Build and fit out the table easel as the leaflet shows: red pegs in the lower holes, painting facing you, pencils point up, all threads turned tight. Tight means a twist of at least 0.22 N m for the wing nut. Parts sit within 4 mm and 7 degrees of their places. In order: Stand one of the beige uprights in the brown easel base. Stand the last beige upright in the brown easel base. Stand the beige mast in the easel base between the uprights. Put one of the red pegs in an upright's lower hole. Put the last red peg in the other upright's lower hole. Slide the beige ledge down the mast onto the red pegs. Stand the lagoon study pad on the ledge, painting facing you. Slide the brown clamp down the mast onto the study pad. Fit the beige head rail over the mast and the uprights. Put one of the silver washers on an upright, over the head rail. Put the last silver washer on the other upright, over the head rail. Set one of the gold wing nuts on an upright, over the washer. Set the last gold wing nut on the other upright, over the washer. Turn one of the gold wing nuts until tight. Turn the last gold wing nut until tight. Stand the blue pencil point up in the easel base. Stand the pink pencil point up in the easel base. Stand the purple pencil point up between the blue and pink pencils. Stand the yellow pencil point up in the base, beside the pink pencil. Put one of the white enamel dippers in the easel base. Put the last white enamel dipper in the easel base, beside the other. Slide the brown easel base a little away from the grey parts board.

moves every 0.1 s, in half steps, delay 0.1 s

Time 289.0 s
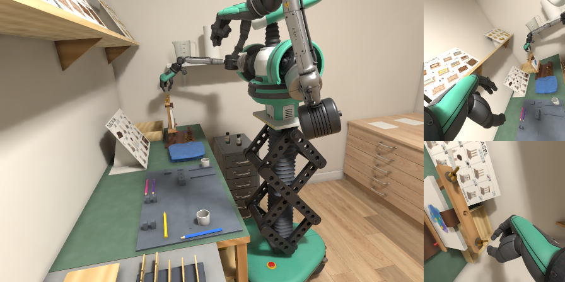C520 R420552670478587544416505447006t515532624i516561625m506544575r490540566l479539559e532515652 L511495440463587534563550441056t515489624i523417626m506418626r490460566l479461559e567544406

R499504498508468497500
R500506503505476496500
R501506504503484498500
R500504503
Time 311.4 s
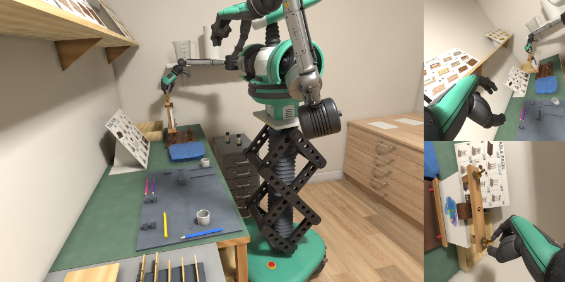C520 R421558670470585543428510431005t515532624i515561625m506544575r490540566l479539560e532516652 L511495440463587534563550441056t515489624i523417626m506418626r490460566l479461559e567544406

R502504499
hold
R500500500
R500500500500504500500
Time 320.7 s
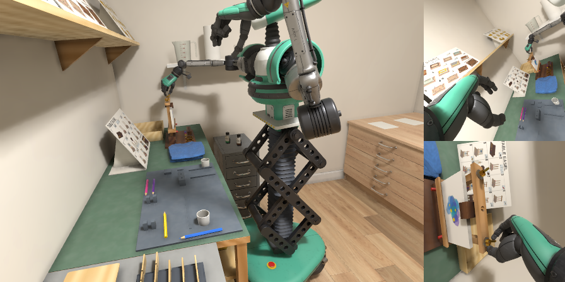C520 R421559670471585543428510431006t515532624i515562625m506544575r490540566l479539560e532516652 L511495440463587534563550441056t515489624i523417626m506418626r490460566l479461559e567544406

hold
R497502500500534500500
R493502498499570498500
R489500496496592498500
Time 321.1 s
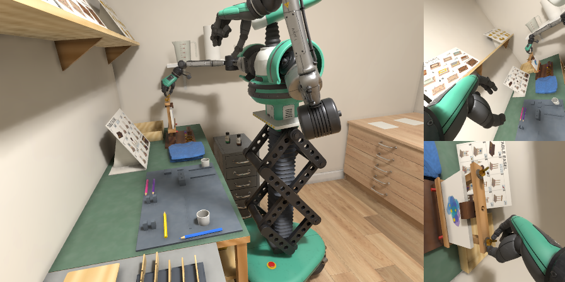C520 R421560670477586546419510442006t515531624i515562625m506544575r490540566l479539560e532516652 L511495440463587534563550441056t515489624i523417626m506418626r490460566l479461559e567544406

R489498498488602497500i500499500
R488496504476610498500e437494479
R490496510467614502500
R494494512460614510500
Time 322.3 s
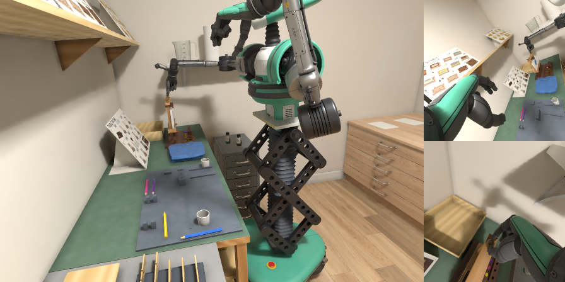C520 R421559671469595492498508600005t515532624i515562626m506544575r490540566l479539560e522516648 L511495440463587534563550441056t515489624i523417626m506418626r490460566l479461559e567544406

R503504488510612530500t502501500e434502465
R499502488510606520500e409502445
R494500492507596510500
R494500495502584503500
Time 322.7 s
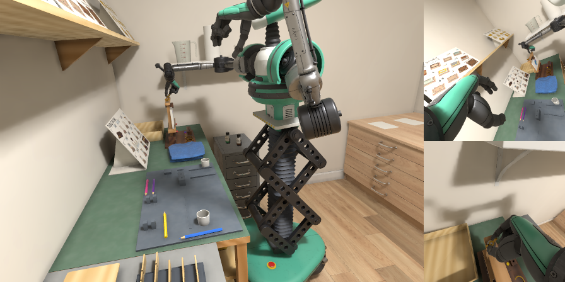C520 R421560670456586524559508580006t515532624i515562626m506544575r490540566l479539560e512517642 L511495440463587534563550441056t515489624i523417626m506418626r490460566l479461559e567544406

R498500497500550500500
R502498499500508500500i500499499
R504496502500480500500
R505496504500472500500
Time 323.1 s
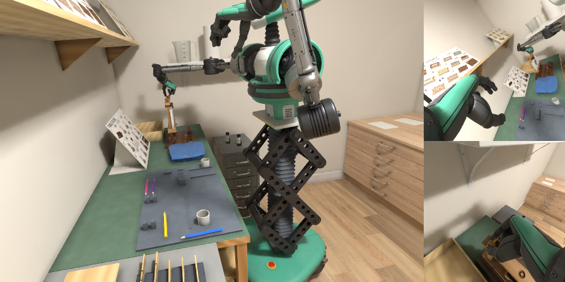C520 R421559670466585539583508555005t515532624i515562626m506544575r490540566l479539560e500518631 L511495440463587534563550441056t515489624i523417626m506418626r490460566l479461559e567544406

R504496502499472498500
R501498502499472498500t500500499i500501500
R500498500500472500500t499499500
R501498502500472500500
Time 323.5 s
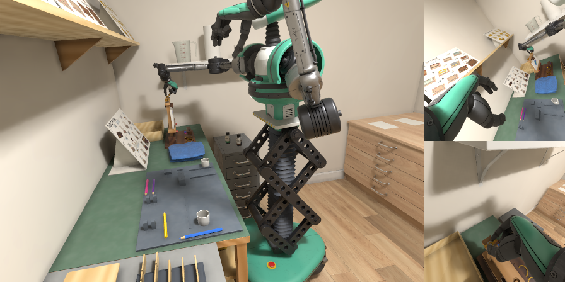C520 R421559670460586532572508569004t516533624i516561625m506544575r490540566l479539560e507517638 L511495440463587534563550441056t515489624i523417626m506418626r490460566l479461559e567544406

R502494506495450494500i500501501
R500490510492418486500
R501488512489396476500
R497486510489390466500
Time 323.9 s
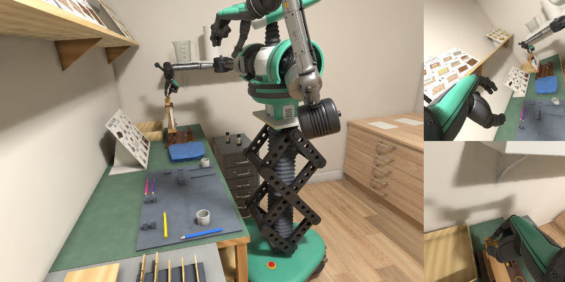C520 R421558671456589509535507593006t515532624i516562626m506544575r490540566l479539560e520516647 L511495440463587534563550441056t515489624i523417626m506418626r490460566l479461559e567544406

R490486507497388455500
R485486504505388449500
R483490498518388447500e468490484
R487492492529388448500e464488482
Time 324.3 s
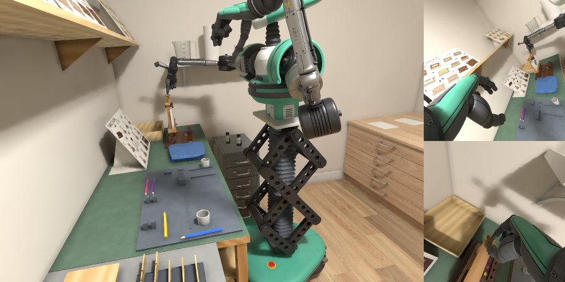C520 R421556671491599486463510592006t515532624i516562626m506544575r490540566l479539560e518515646 L511495440463587534563550441056t515489624i523417626m506418626r490460566l479461559e567544406

R490492490539388456500e482492489
R496496488545390464500e501496502
R502498489546390475500
R506502488545390487500
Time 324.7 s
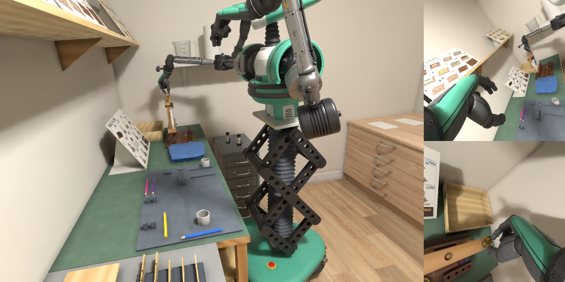C520 R420555670519597514415510551006t515532624i516562626m506544575r490540566l479539560e516514644 L511495440463587534563550441056t515489624i523417626m506418626r490460566l479461559e567544406

R510502493539388496500
R511502494530388503500
R513502500518394504500
R512504503507402502500
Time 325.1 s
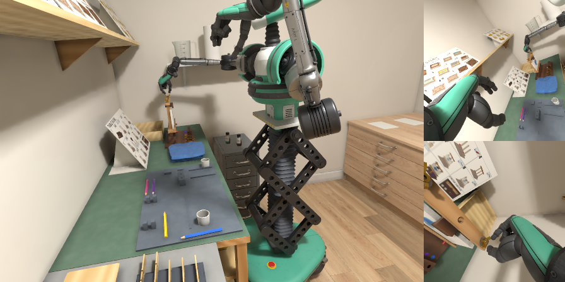C520 R420555670494586550405510470006t515532624i516562626m506544575r490540566l479539560e530515651 L511495440463587534563550441056t515489624i523417626m506418626r490460566l479461559e567544406

R508508504501420502500
R502520503497454502500
R501526502498484501500
R500518500
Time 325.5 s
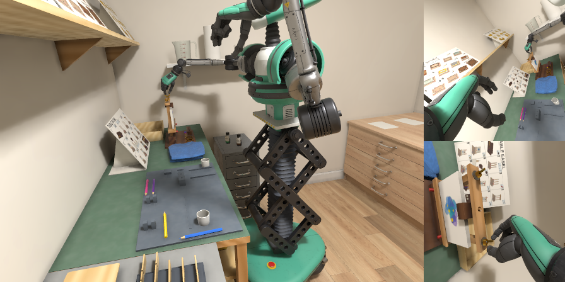C520 R421558670471585543428510432006t515532624i516562626m506544575r490540566l479539560e532515652 L511495440463587534563550441056t515489624i523417626m506418626r490460566l479461559e567544406

R502506499500500500500
hold
hold
hold
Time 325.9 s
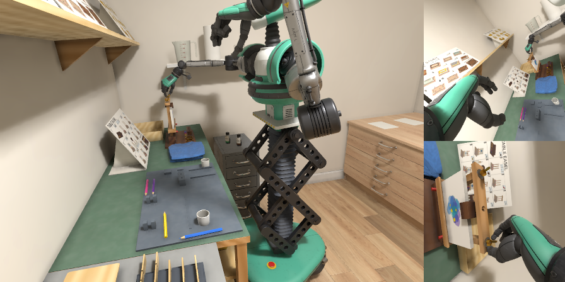C520 R421560670471585543428510431006t515532624i516562626m506544575r490540566l479539560e532515652 L511495440463587534563550441056t515489624i523417626m506418626r490460566l479461559e567544406

hold
R497500500499536498500
R493500498497570500500
R489498496492594499500
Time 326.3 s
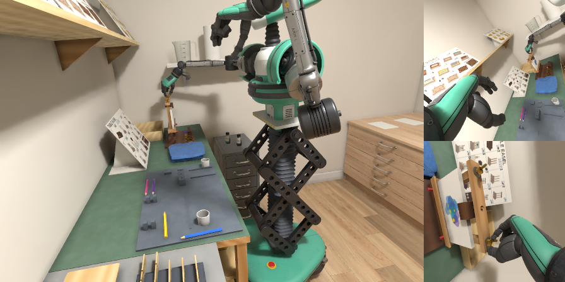C520 R421560670482586548415510449007t515531624i516562626m506544575r490540566l479539560e532515651 L511495440463587534563550441056t515489624i523417626m506418626r490460566l479461559e567544406

R488496501485604496500
R488496507476612498500
R490496510468614501500i499499499e431494471
R496496511460614510500t501502500e442490473
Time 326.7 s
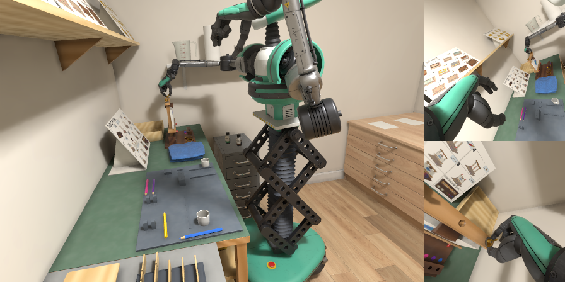C520 R420560670515593534402509518007t514531624i516562626m506544575r490540566l479539560e521516647 L511495440463587534563550441056t515489624i523417626m506418626r490460566l479461559e567544406

R500494513454612519500
R505496514454612532500
R511496512458612541500
R513498508469612548500t502502499
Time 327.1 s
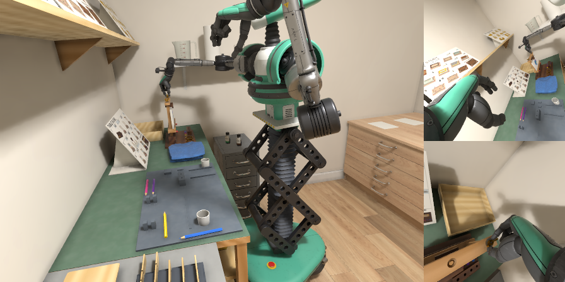C520 R420559671506600492440510580007t514531625i515562625m506544575r490540566l479539560e518515645 L511495440463587534563550441056t515489624i523417626m506418626r490460566l479461559e567544406

R514500502478610551500t502502499i500499500
R513502498490610550500t502502499
R511502494499612548500
R507504492507612540500e465504483
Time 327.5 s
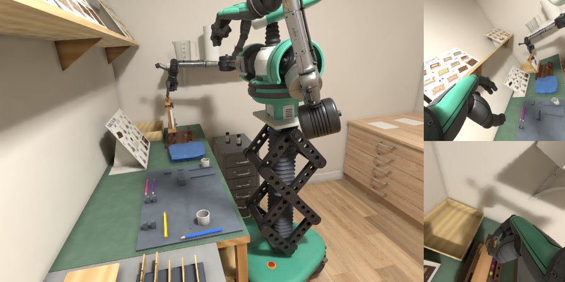C520 R421559671468594492500509600006t515532624i515562625m506544575r490540566l479539560e523516648 L511495440463587534563550441056t515489624i523417626m506418626r490460566l479461559e567544406

R503504490510612530500e431500464
R499502488510606517500
R496500491506596508500t500501500
R494500492501580502500
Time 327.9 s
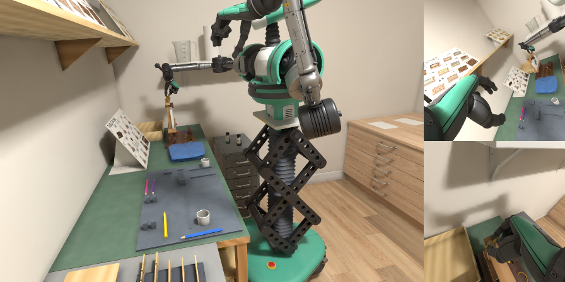C520 R421559670457586528566508574006t515532624i516562625m506544575r490540566l479539560e512516642 L511495440463587534563550441056t515489624i523417626m506418626r490460566l479461559e567544406

R499498498500526500500
R504496502499464498500
R510492510498424497500
R507490510493404490500
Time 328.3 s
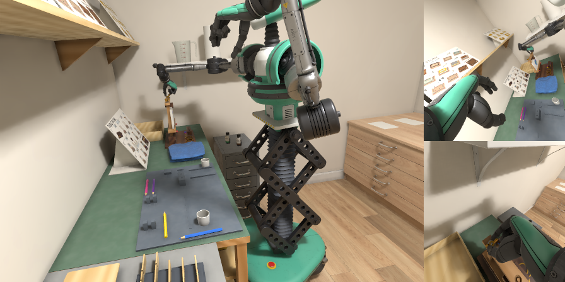C520 R421559670459586531571508570005t515532624i515561625m506544575r490540566l479539560e505517636 L510495440463587534563550441056t515489624i523417626m506418626r490460566l479461559e567544406

R501488512490394483500t500499500
R494486509488388471500
R489486506493386460500
R485486504501386452500i500501500
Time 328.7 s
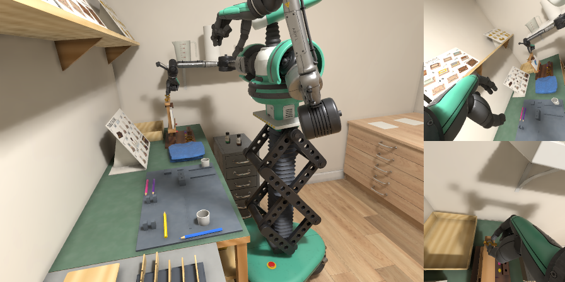C520 R421557671465593495508509599006t515532624i515561625m506544575r490540566l479539560e521516647 L511495440463587534563550441056t515489624i523417626m506418626r490460566l479461559e567544406

R486488501512388449500e470490487
R486490495525388449500e465486483
R490490493534388452500
R493494490543388461500
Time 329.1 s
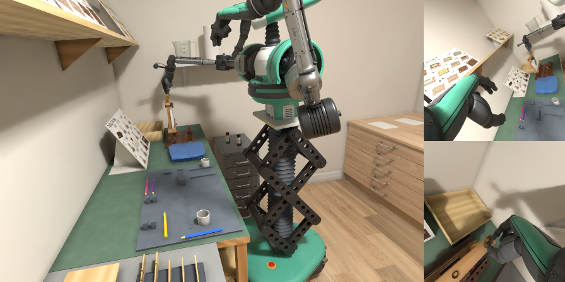C520 R420556671507600494438509578006t515532624i516562625m506544575r490540566l479539560e518514645 L511495440463587534563550441056t515489624i523417626m506418626r490460566l479461559e567544406

R498498487546390471500
R503500488547390483500
R508502491543390491500
R511502494534388499500
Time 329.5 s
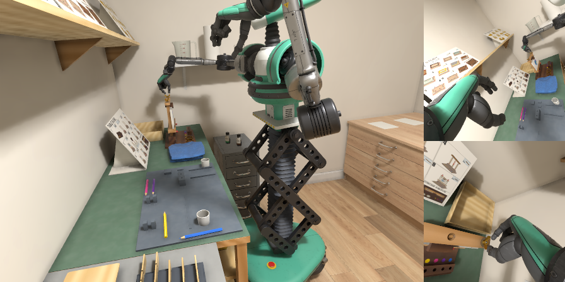C520 R420555670512591540401510507006t515532624i516562625m506544575r490540566l479539560e522515648 L511495440463587534563550441056t515489624i523417626m506418626r490460566l479461559e567544406

R512502496524390505500
R513502500512398506500
R511506504504406502500
R505514504500436503500
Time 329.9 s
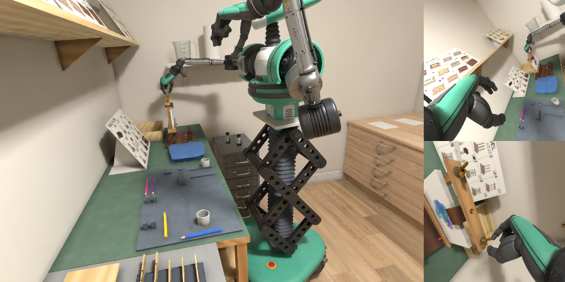C520 R421555670481585548416510447006t515532624i516562625m506544575r490540566l479539560e531515651 L511495440463587534563550441056t515489624i523417626m506418626r490460566l479461559e567544406

R500526503497470502500
R500524500
hold
hold
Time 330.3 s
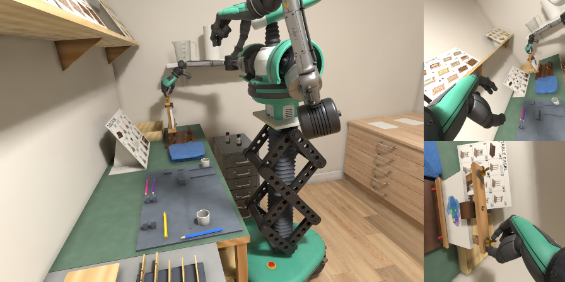C520 R421560670470586542428509431006t515531624i516562625m506544575r490540566l479539560e532515652 L511495440463587534563550441056t515489624i523417626m506418626r490460566l479461559e567544406

hold
hold
R497500500502534499500
R494500499502568499500
R492498496499586498500
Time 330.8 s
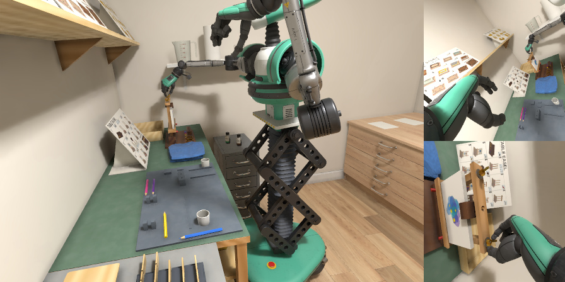C520 R421560670474586544424510436006t515531624i516562625m506544575r490540566l479539560e532515652 L511495440463587534563550441056t515489624i523417626m506418626r490460566l479461559e567544406

R490498497492588499500
R490498503483590498500i500499500
R492498506477590500500t501502500e443494477 Le500500500
R493496508472590503500
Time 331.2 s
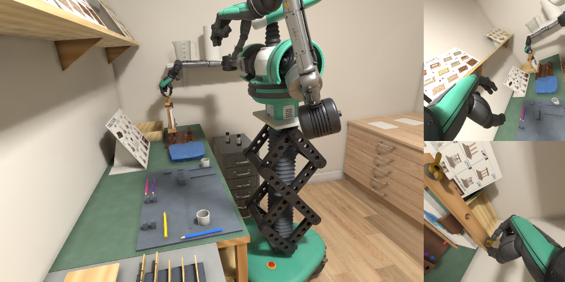C520 R420560670507590544400510497008t514530624i516562625m506544575r490540566l479539560e523516648 L511495440463587534563550441056t515489624i523417626m506418626r490460566l479461559e567544406

R496494508472584506500
R499498506481554504500t502503500
R500498503491522502500t503504500i499498500
hold
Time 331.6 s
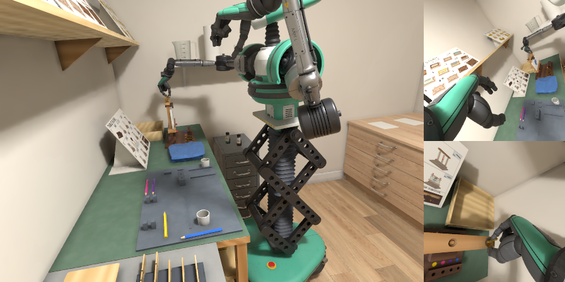C520 R420560670520595522409510541008t514530625i516563626m506544575r490540566l479539560e517515645 L511495440463587534563550441056t515489624i523417626m506418626r490460566l479461559e567544406

hold
Rt503504499
R501500502
Rt503505499
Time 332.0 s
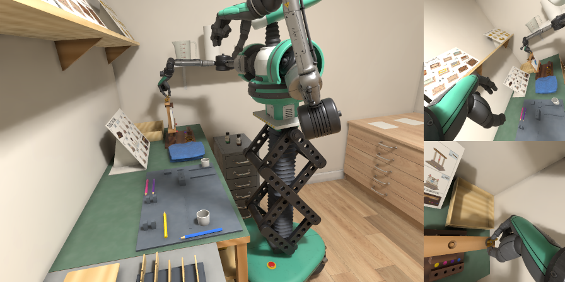C520 R420559670521596521410510541008t514530625i515563626m506544575r490540566l479539560e517515645 L511495440463587534563550441056t515489624i523417626m506418626r490460566l479461559e567544406

hold
hold
Ri500497499
hold
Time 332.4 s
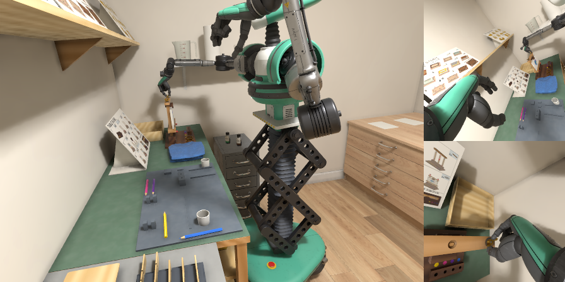C520 R420559670521596521409510541007t515531625i515563626m506544575r490540566l479539560e517515645 L511495440463587534563550441056t515489624i523417626m506418626r490460566l479461559e567544406

Rt503505499
Ri500497499
R501500502
hold
Rt502505498i500497499
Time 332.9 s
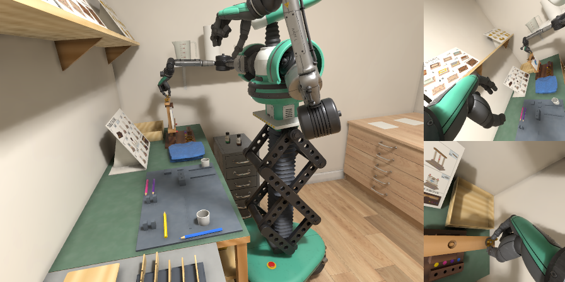C520 R420560670521596521409510541007t515531625i515562625m506544575r490540566l479539560e517515645 L511495440463587534563550441056t515489624i523417626m506418626r490460566l479461559e567544406

hold
R500500503501504504500
R498500504500510510500
R498502504499514516500
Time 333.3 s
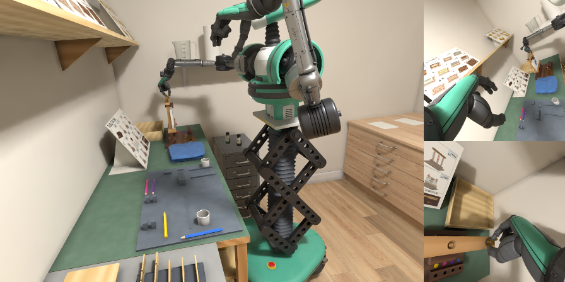C520 R420560671519596521410508543006t515531624i515562625m506544575r490540566l479539560e517515645 L511495440463587534563550441056t515489624i523417626m506418626r490460566l479461559e567544406

R500506503499516518500
R501506504496520518500t502505499
R501504504491526514500
R502502506488532511500
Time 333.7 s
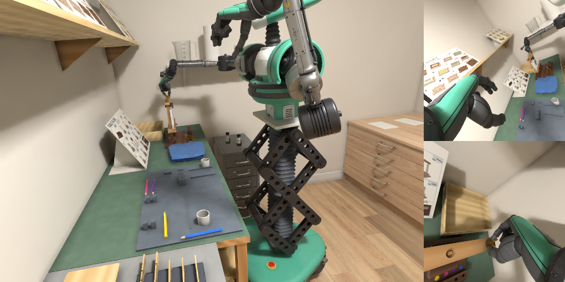C520 R420560671509598516417499555005t514532624i516561625m506544575r490540566l479539560e521515647 L511495440463587534563550441056t515489624i523417626m506418626r490460566l479461559e567544406

R502502506487534510500i499499500
R502504506488534511500t504505499
R502504506487534512500i499500500
R504502505487534512500
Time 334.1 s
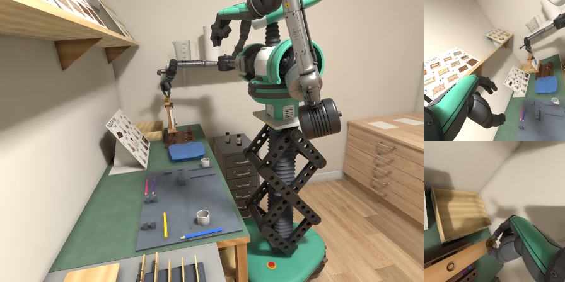C520 R420560671504600508429498571005t514531624i516560625m506544575r490540566l479539560e521516647 L511495440463587534563550441056t515489624i523417626m506418626r490460566l479461559e567544406

R504502505488534514500i499501500
R504504505491534514500t505506499
R504504505491536514500
R502504503491536514500t506506500i499501501
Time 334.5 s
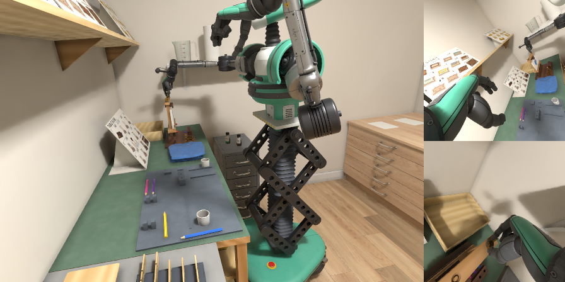C520 R420560671494600499450497587006t513531624i516561625m506544575r490540566l479539560e522516647 L511495440463587534563550441056t515489624i523417626m506418626r490460566l479461559e567544406

R502504503491534514500
R504504502494534515500t507506499
R504504502494534515500i499501500
R504504502496534515500t508506499
